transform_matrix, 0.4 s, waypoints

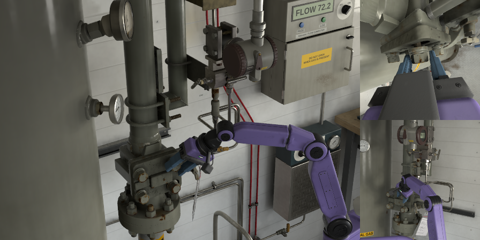R 581 194 1312, 72 -2 -69, -57 -58 -58, 43. Camera 150 1709 2285, 23 -86 -46, -97 -25 -3
matrix: 0.387 -0.572 0.723 0.581 -0.816 -0.577 -0.020 0.194 0.429 -0.582 -0.691 1.312; gripper: 0.043

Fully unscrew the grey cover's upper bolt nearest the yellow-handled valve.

matrix: 0.281 -0.326 0.903 0.582 -0.928 -0.332 0.169 0.195 0.244 -0.885 -0.395 1.313
